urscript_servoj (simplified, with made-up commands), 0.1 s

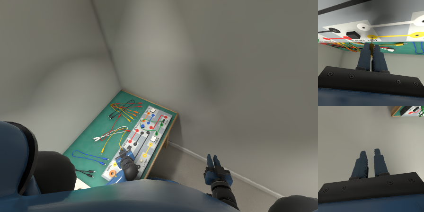R joints 0 -62 144 1 -21 -1, 284 -215 255, 87 0 -49, 0 100 0, 18. L joints -31 -38 114 -49 -68 89, 291 272 75, 54 49 -68, -67 74 0, 10. Torso joints 805. Base. Camera 101 12 900, 57 9 -82, 16 -99 0
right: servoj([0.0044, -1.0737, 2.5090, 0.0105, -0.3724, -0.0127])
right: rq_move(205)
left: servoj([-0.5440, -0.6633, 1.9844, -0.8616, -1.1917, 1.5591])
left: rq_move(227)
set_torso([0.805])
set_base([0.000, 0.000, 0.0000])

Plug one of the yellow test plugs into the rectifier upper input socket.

left: servoj([-0.5426, -0.6594, 1.9688, -0.8652, -1.1828, 1.5685])
left: rq_move(255)
